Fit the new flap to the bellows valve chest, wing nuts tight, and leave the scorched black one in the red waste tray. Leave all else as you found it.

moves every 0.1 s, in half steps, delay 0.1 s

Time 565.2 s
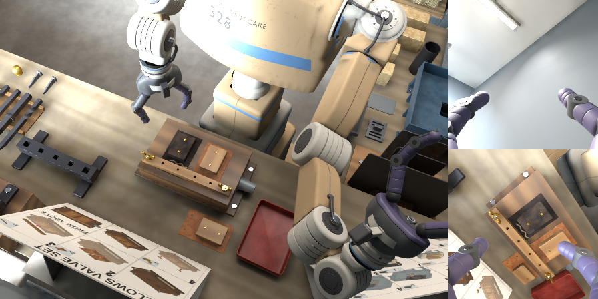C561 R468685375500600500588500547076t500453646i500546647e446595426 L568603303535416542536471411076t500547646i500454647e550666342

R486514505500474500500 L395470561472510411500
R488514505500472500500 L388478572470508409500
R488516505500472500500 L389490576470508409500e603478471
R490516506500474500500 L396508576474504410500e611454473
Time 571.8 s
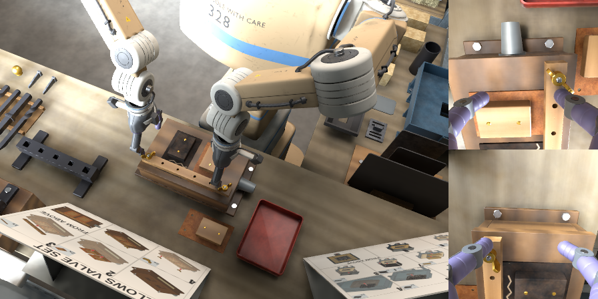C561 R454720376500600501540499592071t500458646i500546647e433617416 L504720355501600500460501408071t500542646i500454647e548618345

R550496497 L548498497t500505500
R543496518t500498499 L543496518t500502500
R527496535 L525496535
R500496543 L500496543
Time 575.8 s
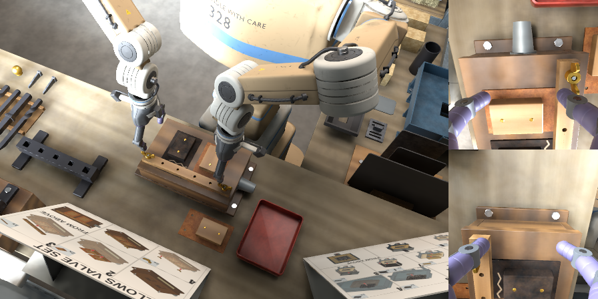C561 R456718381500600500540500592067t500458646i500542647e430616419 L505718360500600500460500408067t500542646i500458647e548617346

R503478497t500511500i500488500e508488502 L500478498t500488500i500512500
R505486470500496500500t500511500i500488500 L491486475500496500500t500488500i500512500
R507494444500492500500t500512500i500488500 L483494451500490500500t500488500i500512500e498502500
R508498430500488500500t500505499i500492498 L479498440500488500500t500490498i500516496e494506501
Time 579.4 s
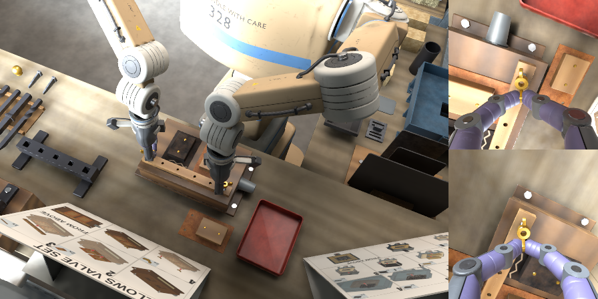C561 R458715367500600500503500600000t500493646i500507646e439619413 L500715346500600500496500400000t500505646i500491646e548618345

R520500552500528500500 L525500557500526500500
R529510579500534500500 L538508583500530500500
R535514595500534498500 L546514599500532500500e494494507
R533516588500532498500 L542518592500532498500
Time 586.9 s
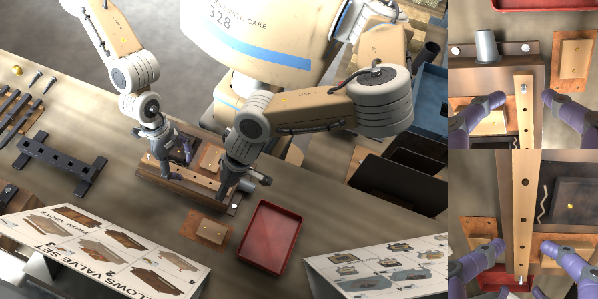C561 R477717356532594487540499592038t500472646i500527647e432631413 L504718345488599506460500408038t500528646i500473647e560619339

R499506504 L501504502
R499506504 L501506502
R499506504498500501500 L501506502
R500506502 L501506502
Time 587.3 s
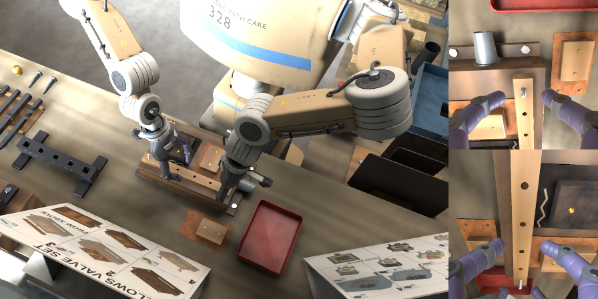C561 R477719357532594487540499592038t500472646i500527647e431632413 L505719345488599506460500408038t500528646i500473647e560620339

R501508502 L499508504
R501510502 L499508504
R501512502 L500510502
R506512501 L497514503
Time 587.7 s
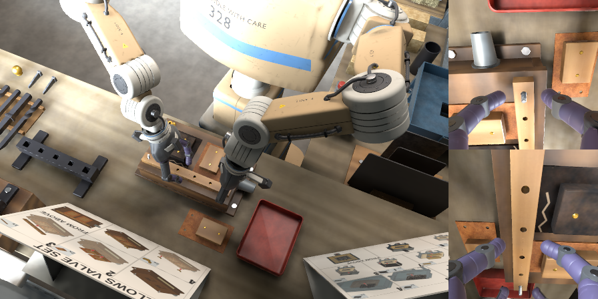C561 R477722356531594486540500592038t500472646i500527647e432633412 L505722345488599506460500408038t500528646i500473647e560622338

R508512500 L497516503
R504508501 L499508504
R501502502
hold
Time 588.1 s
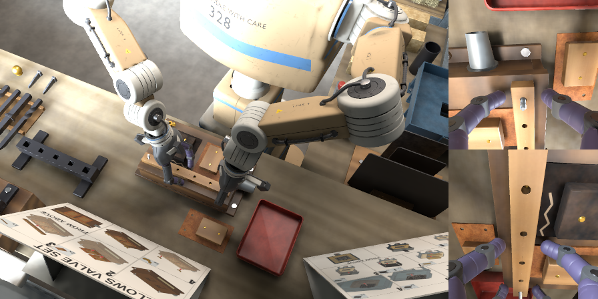C561 R478725356531594486540500592038t500472646i500527647e433635411 L504724345488599506460500408038t500528646i500473647e559624338

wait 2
R500498502500502500500t500506500i500495500 L500500502500498502500t500494500i500505500
R500500502i500494500 L500502502
Rt500506500 Lt500494500i500505500
Rt500506500i500494500 Lt500494500i500506500
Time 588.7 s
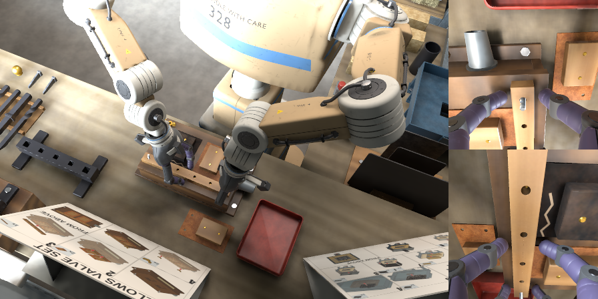C561 R478725356531594486540500591031t500477646i500524647e433636411 L504725345487599505461500408031t500524646i500476647e559624338

R501498504t500506500i500494500 Lt500494500i500505500
Rt500506500i500494500 Lt500494500i500505500
Rt500502499i500498499 Lt500498499i500502499
Rt500513494i500481492 Lt500488495i500519493
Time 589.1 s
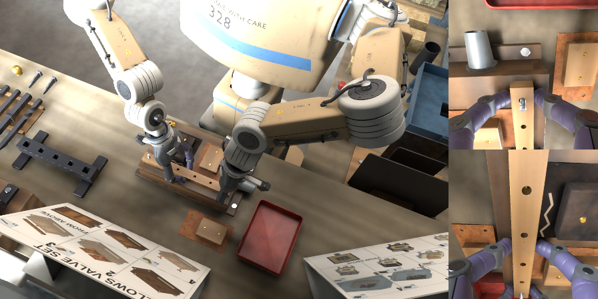C561 R478725356531594486540500591021t500482647i500519648e433636411 L504725345487599505461500408021t500518647i500480647e559624338

Rt500524488i500465481 Lt500477488i500535482
Rt500531482i500456472 Lt500469482i500544472
Lt500470483
Rt500530483 Lt500470483
hold
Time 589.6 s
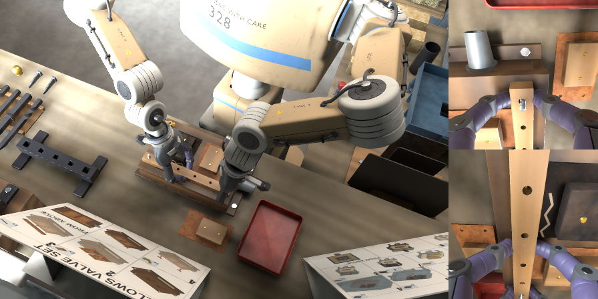C561 R478725356531594486540500591017t500484645i500517646e433636411 L504725345487599505461500408017t500516645i500482646e559624338

hold
L501498504
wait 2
R499490504 L501490504
R499482504 L501482504
R499472506 L501474504
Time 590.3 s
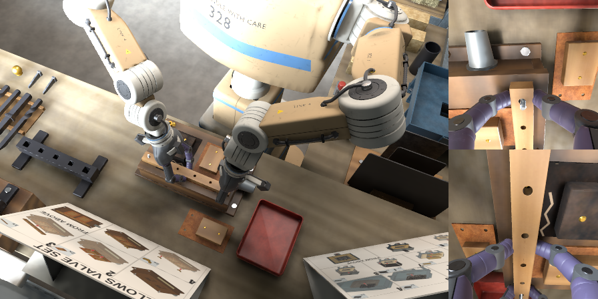C561 R478724356531594486540500591017t500484645i500517646e433636411 L504724345487599505461500408017t500516645i500482646e559624338

R501466504 L501468504
R501466504 L501466504
R499470504 L501468504
R499480504 L501478504
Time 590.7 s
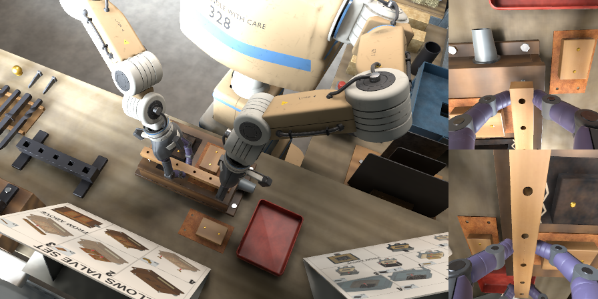C561 R478718356531594486540500591017t500484645i500517646e432632412 L504718345487599505461500408017t500516645i500482646e560621338

hold
hold
hold
hold
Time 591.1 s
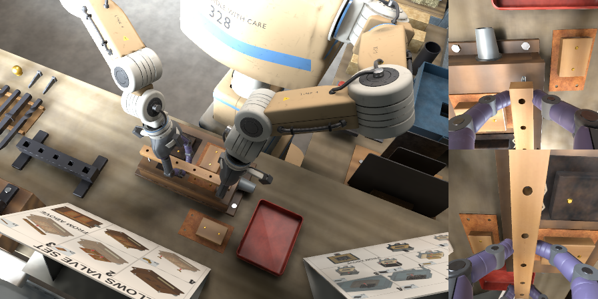C561 R478717356531594486540500592017t500484645i500518646e432630413 L504717345487599505461500408017t500516645i500482646e561619339

L501496502
R499496504 Lt500484493i500524489
R499494504 L501494502t500501500i500501500
R500492502 Lt500502500i500498500
L501494502t500504500i500496500
R487492509 L504492501t500510500i500490500
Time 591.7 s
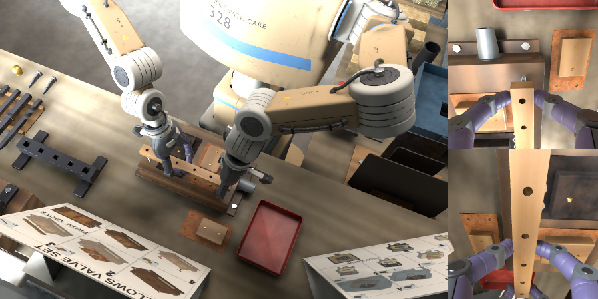C561 R478716356531594486540500591017t500484645i500517646e432630413 L504716345487599505461500408022t500519646i500480647e561619339

R465486518 L506488499t500525500i500477500
R437478530 L507488504t500533500i500470500
R412468541 L503492515t500524500
R391460550 L486496534
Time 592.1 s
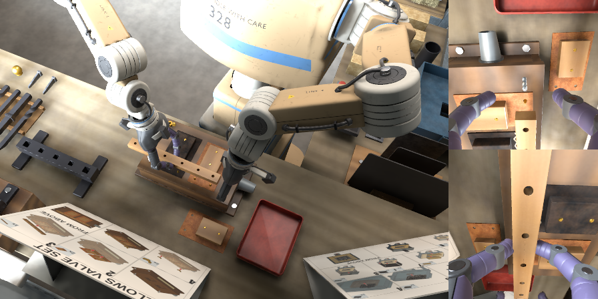C561 R468713360531594486541500591017t500484645i500517646e425628417 L505714345487599505461500408073t500546646i500457647e563618339

R374454556e429464574 L462498557e451498517
R369452557e439464576 L435502581e421502531
R380456554502500499500e455472567 L409504600500502500500e396512547
R398462548 L402506600e392520559
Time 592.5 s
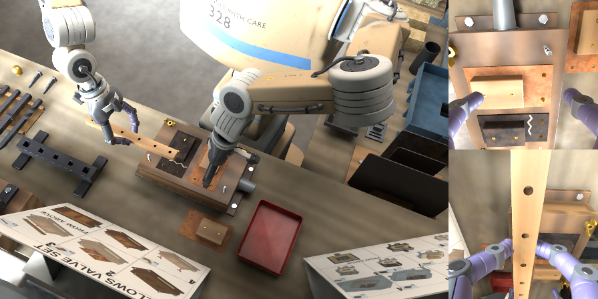C561 R442703372531594485541501591017t500484645i500517646e409621433 L495715359487599505461500408088t500552646i500448647e553617342

R415466539 L409508587e403522561
R433472529 L432514562
R450478521 L460522530
R468484515 L481528512
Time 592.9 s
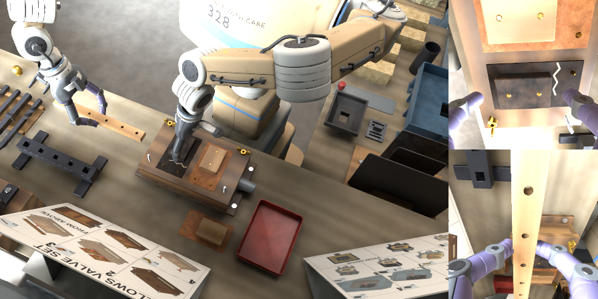C561 R424697380532594486541500591017t500484645i500518646e404617444 L477718375488599506460500408088t500552646i500448646e533621355

R486490507 L495528503
L502520500
hold
R503498503 L504498501500500500500
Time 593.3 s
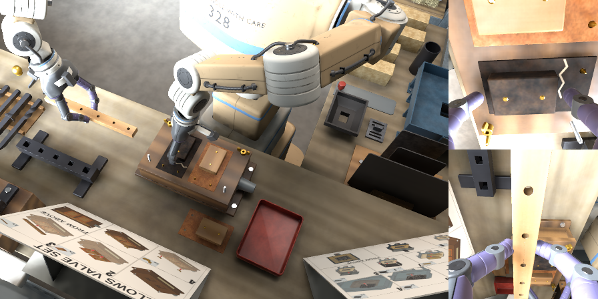C561 R420696381532594486541500591017t500484645i500518646e403616446 L475724376487599506460500408088t500552646i500448646e530626356

hold
L502498500
hold
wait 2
R506496499 L504498499
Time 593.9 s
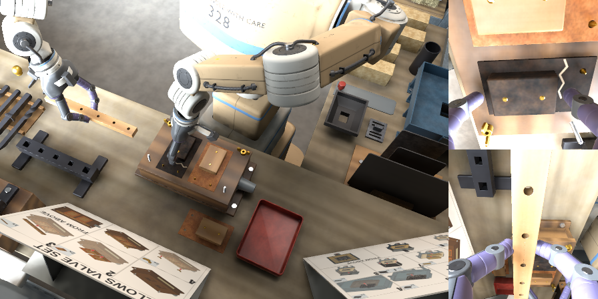C561 R420696381532594486541500591017t500484645i500518646e403616446 L475724376487599506460500408088t500552646i500448646e530626356

R507498497
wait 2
L504496501
Rt500529484i500457471 Lt500494500i500504500
L504498501t500492500i500505500
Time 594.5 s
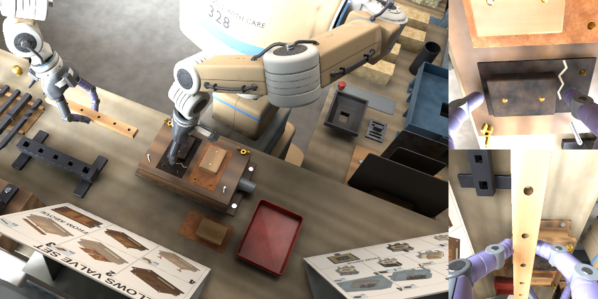C561 R421696381532594486541500591017t500484645i500517646e403616446 L475724375487599506460500408088t500552646i500448646e530626356

L504502501t500494500i500505500
Lt500498500i500505500
Li500505500
Li500505500
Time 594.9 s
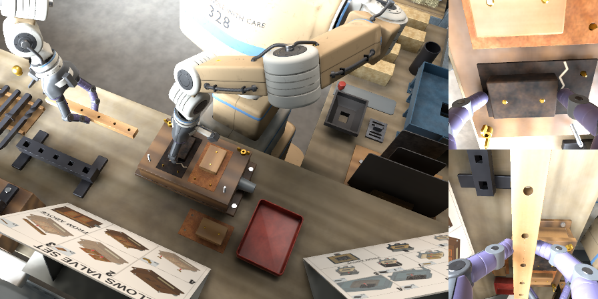C561 R421696381532594486541500591017t500484645i500517646e403616446 L476724375487599506460500408076t500546646i500454646e530627356

Lt500499500i500505500
Lt500497500i500505500
Lt500496500i500505500
Lt500495500i500501500
Lt500492500i500513499
Lt500481497i500529494
L501492502t500472494i500543487
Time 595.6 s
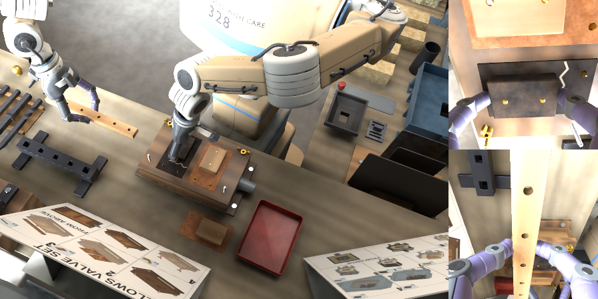C561 R421696381532594486541500591017t500484645i500517646e403616446 L476724375487599506460500408069t500543646i500458647e530627356

L501486502t500471494
L502478500t500470493i500543486
L504468499
L522456485
